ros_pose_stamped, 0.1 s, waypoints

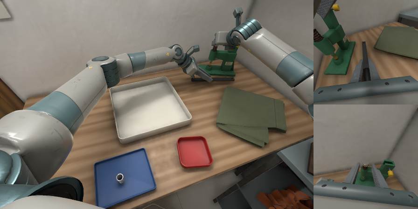R 941 15 196, 80 28 -53, 33 -94 0, 47. L 847 13 40, 34 -73 -59, -91 -42 0, 21. Base. Head 22 47. Camera 132 31 537, 63 26 -74, 38 -93 0
right_pose: {position: {x: 0.9410, y: 0.0152, z: 0.1961}, orientation: {x: -0.861, y: -0.147, z: -0.480, w: 0.082}}
right_gripper: {position: 0.0465}
left_pose: {position: {x: 0.8474, y: 0.0131, z: 0.0400}, orientation: {x: 0.752, y: -0.479, z: 0.383, w: 0.242}}
left_gripper: {position: 0.0205}
base: {forward: 0.0000, left: 0.0000, turn_left: 0.000}
head: {pan: 0.388, tilt: 0.820}

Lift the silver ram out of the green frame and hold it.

right_pose: {position: {x: 0.9498, y: 0.0186, z: 0.1899}, orientation: {x: -0.861, y: -0.147, z: -0.480, w: 0.082}}
left_pose: {position: {x: 0.8477, y: 0.0129, z: 0.0337}, orientation: {x: 0.749, y: -0.480, z: 0.387, w: 0.241}}
left_gripper: {position: 0.0000}
base: {forward: 0.0000, left: -0.0002, turn_left: 0.000}
head: {pan: 0.380, tilt: 0.815}
